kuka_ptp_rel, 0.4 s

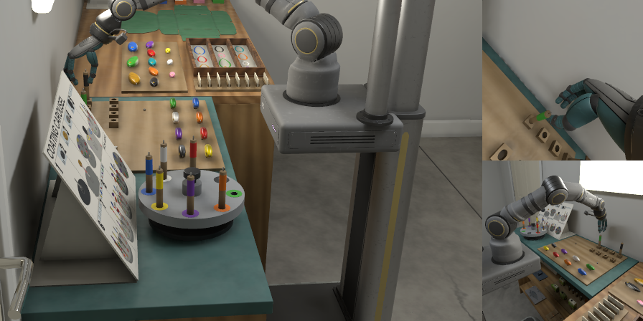R joints 43 54 49 75 -43 32 3, 644 -95 141, 0 0 -100, 100 10 0, 23, tips 13 21 104, 20 57 106, 5 58 105. Torso joints 582. Base. Camera 529 1759 785, -15 -89 -43, -99 14 5

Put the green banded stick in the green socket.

PTP_REL {A1 -1.26, A2 0.79, A3 -2.13, A4 0.90, A5 -1.24, A6 -2.45, A7 1.43}
GRIP(24.1)
